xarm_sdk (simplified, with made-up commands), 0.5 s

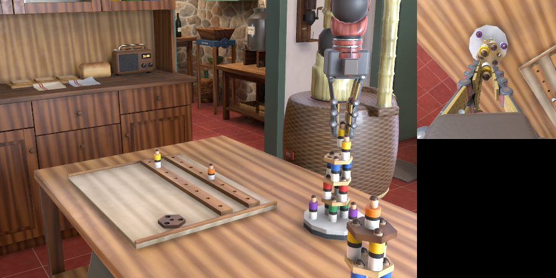R 341 524 239, 1 1 -100, 94 -34 0, 18. Base. Camera 981 1478 537, -30 -91 -28, -95 32 -2
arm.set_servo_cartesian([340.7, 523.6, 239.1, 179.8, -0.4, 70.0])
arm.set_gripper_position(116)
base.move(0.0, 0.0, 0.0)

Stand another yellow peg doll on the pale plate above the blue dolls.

arm.set_servo_cartesian([339.9, 523.0, 218.8, 179.8, -0.6, 70.0])
arm.set_gripper_position(3)
base.move(0.2, 0.1, 0.0)
